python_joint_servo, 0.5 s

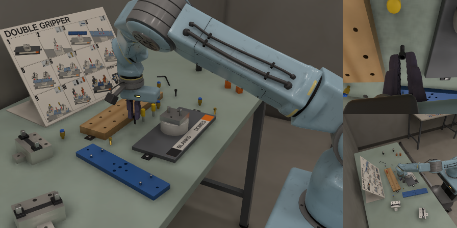R joints -12 65 -51 82 35 70 8, 640 -156 53, -1 0 -100, -98 -19 1, 8. Torso joints 576. Base. Camera 94 651 549, 41 -79 -45, -88 -47 2
arm.servo_j([-0.214, 1.126, -0.893, 1.439, 0.607, 1.227, 0.148])
arm.gripper.move(0.008)
torso.move(0.576)
base.move(0.000, 0.000, 0.000)

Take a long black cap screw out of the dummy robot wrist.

arm.servo_j([-0.208, 1.141, -0.879, 1.445, 0.636, 1.200, 0.142])
arm.gripper.move(0.000)
